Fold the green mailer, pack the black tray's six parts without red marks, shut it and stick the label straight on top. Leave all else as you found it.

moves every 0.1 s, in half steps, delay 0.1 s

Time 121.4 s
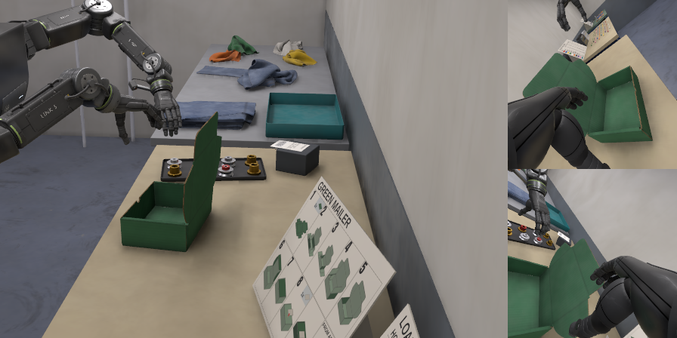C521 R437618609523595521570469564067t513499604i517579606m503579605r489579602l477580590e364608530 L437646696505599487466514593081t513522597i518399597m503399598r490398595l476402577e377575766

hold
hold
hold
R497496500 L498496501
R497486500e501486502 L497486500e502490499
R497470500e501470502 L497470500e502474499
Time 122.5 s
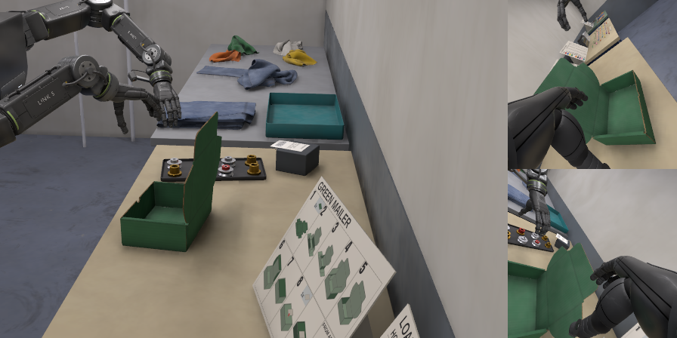C521 R436611608524595521570469564067t513499604i517579606m503579605r489579602l477580590e364601530 L437639696505599487467514593081t513522597i518399597m503399598r490398595l476402577e377568766

R498498501
L498498501
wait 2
L497498500
L499492496496500498500
L501478489489498493500e495502504
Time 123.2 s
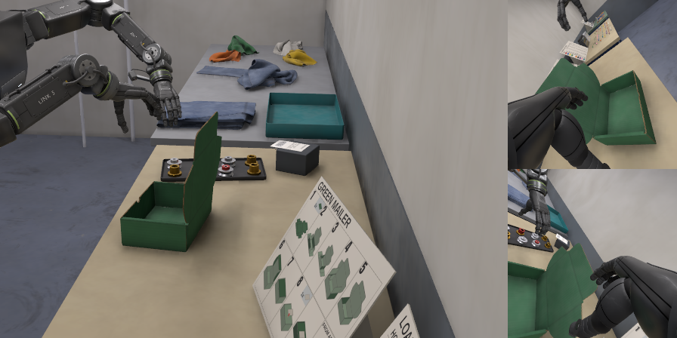C521 R436611608524595521570469564067t513499604i517579606m503579605r489579602l477580590e364601530 L437639696505599487467514593081t513522597i518399597m503399598r490398595l476402577e377568767

L506460482480496488500e490496506
L511440475472492482500e482492510
L517424473464486476500e478496514
L525410477460478471500e470494517
L531400487459470469500e467498520
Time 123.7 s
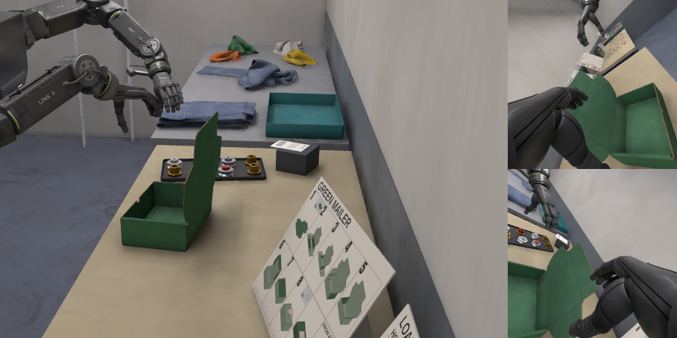C521 R436611608523595521570469564067t513499604i517579606m503579605r489579602l477580590e364601530 L441627690519593469464536586081t513522597i518399597m503399598r490398595l476402577e373567769

L535398504464462470500e461498522
L534404521471454475500e457500523
L528420536479450481500e454500523
L517440548488448492500e453500521
L501460554497452503500e453506521
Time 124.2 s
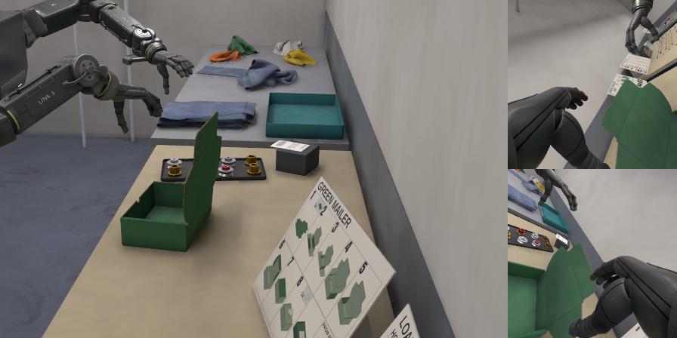C521 R436611608523595521570469564067t513499604i517579606m503579605r489579602l477580590e364601530 L449608694545581462448559563081t513522597i518399597m503399598r490398595l476402577e364566773

L483484551507460515500e454506520
L464504544512470524500e457508518
L447516534514480530500e462508514
L438522523514490532500e466508513
L435522513514500532500e471508512
